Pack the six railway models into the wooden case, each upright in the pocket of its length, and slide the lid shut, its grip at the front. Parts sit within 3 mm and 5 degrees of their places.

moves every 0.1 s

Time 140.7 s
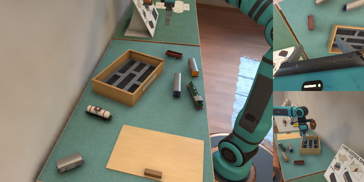C539 R539614528500600500480500402110

R501499499500500500460
R503503499500501502460
R507508499501502505460
R514517499502504510478
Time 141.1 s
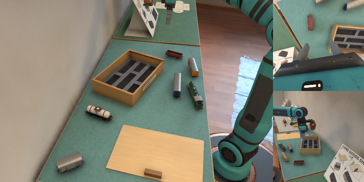C539 R540615528497600500479500402058

R520524500504506514500
R525531500505508517500
R528535501506509519500
R529537501506510520500
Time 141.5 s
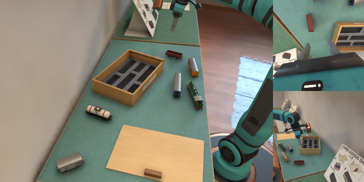C539 R548625528480598506471500404058

R530538501507510521500
R530538502507510521500
R531538502508510521500
R529539503509510520500
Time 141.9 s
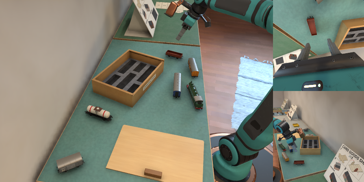C539 R557638529459590517461499408058

R526541504509509519500
R517541506508508515500
R506539508506506511500
R497531508
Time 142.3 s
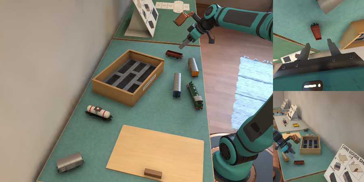C539 R562651531447580528453500412058

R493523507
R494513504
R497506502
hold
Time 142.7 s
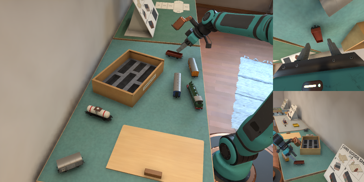C539 R560656532446579529453500412058

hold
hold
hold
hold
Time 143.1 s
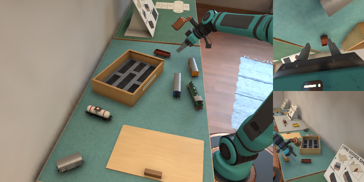C539 R560656532446579529453500412058

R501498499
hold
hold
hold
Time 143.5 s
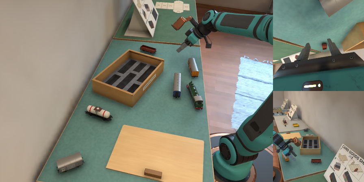C539 R560656532446579529453500412058

R501499499
hold
hold
R496497501
R487495504
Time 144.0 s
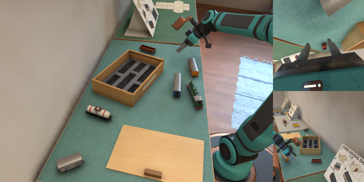C539 R559655532446579529453500412058

R473492509501501501500
R461490513501502502500
R450487517501503502500
R444486519501503502500
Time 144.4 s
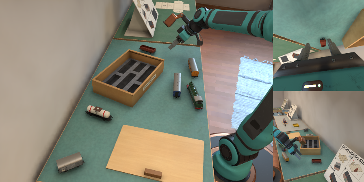C539 R547653537446579531451500413058

R441487520
R442492520501502502500
R449501518
R460510516
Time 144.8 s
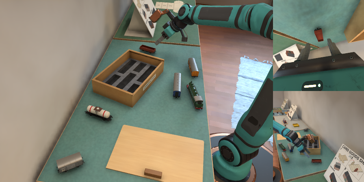C539 R529651544446578532449500414058

R472514512
R483514508
R491509504
R496504501
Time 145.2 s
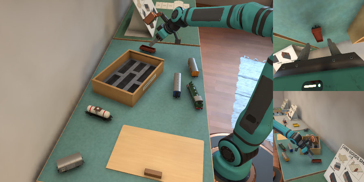C539 R523655547446577532449500414058

R499501500
hold
hold
hold
R497506501
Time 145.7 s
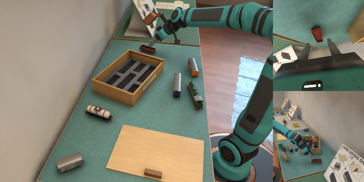C539 R523656547446577532449500414058

R492513504501501500500
R488520506
R486522507
R487519506
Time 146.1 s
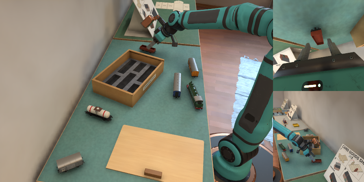C539 R520661549446577533448500415058

R490515505
R494509503
hold
hold
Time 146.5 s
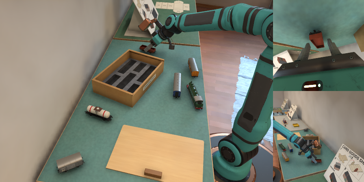C539 R517665550446577533448500415058

R501499499500500500460
R501499499500500500460
R501499499500500500460
R501499499500500500469
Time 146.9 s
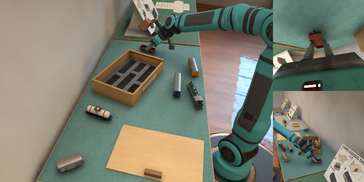C539 R517666550446577533448500415031

hold
hold
hold
hold
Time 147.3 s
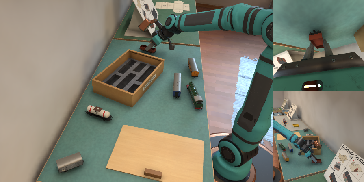C539 R517666550446577533448500415031

hold
R500490499
R500480499
R500464498
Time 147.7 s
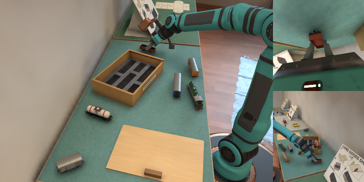C539 R517664551446577533448500415031

R500452496500498500500
R499441489500495501500
R496436481500491501500
R493442467500485501500
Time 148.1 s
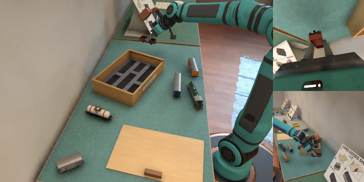C539 R516648548445577531452500413031

R490454456500480500500
R488471447500476500500
R487484444500475500500
R487493442499474500500
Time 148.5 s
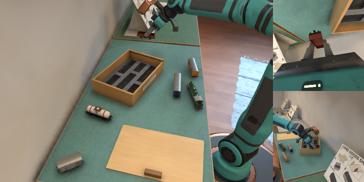C539 R513636534439577518473501404031

R487497442499474501500
R487499442499474501500
R488499442499474501500
R489499442499473500500
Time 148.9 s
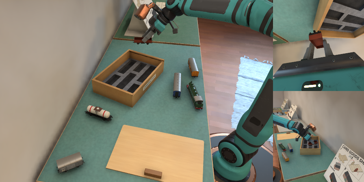C539 R508636516436577500500501400031

R489499442499473500500
R489499443499473500500
R489499443499474500500
R490499442499474500500
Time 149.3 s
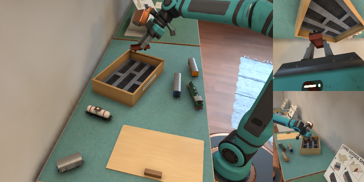C539 R504635498439577482529500404031

R490499442500474500500
R491499442500474500500
R491498443499474500500
R491498444499474500500
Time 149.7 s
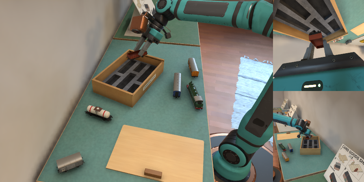C539 R500635480447578466554501416031

R491499444499473500500
R491501444499473500500
R491504444499474500500
R492512448499476500500
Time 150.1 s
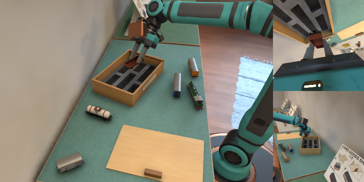C539 R497635463458578453576500434031

R494520455499479500500
R496527469499485500500
R498528483
R500521493
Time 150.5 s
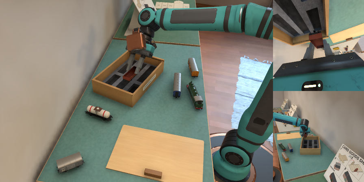C539 R495643452468577445587500450031

R501513498
hold
hold
hold
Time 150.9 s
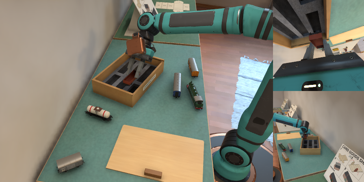C539 R495646451469577445587500451031

hold
R501509499
R501520499
R501531500
